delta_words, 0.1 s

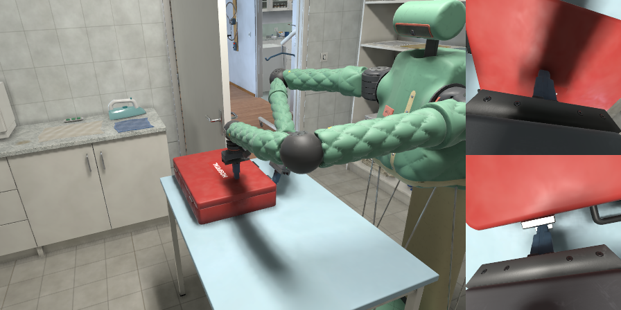R 153 753 1335, -32 94 -12, -36 0 93, 0. L -13 681 1298, 1 100 0, -93 1 -36, 0. Base. Camera 808, -2 41 91, 100 4 0

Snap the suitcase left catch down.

R down 1 L right 3 down 6 near 15 tipaway 0 open 1 B500500500
